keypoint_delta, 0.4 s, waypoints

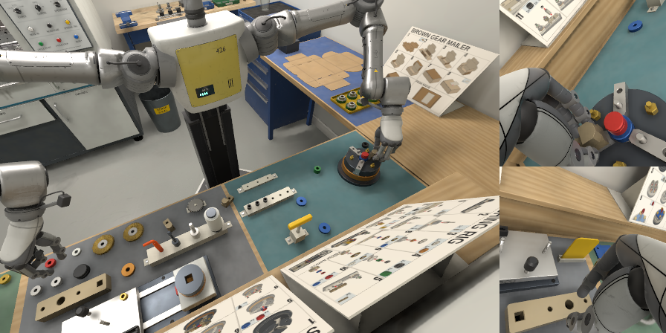R -530 563 195, 1 100 0, -28 0 -96, 10, tips 16 33 135, 17 71 136, 7 47 81, -11 43 71. L 436 634 589, 0 100 -1, 9 1 100, 17, tips 15 -31 134, 26 -65 135, 7 -64 135, -11 -47 60. Camera 732, -5 75 66, 100 6 0

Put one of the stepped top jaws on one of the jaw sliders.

R500500500501500504499500496t500500500i500500500m500500500r500500500 L500503500500499485502499514t502479494i499508497m499512494r500500500
